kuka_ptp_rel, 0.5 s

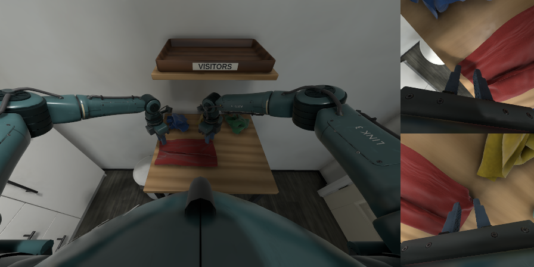R joints 84 10 -110 65 -85 69 8, 527 -45 32, -2 0 -100, 73 -68 -1, 26. L joints 85 32 -111 78 93 -67 -1, 521 187 29, -2 -1 -100, -73 -68 3, 26. Torso joints 370. Base. Head 0 48. Camera 108 0 536, 67 0 -74, 0 -100 0

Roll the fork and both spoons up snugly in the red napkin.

R: PTP_REL {A1 -0.31, A2 -0.01, A3 -0.29, A4 0.26, A5 -0.87, A6 -1.04, A7 2.40}
L: PTP_REL {A1 -0.47, A2 -0.01, A3 -0.02, A4 -0.09, A5 -0.84, A6 0.97, A7 2.05}
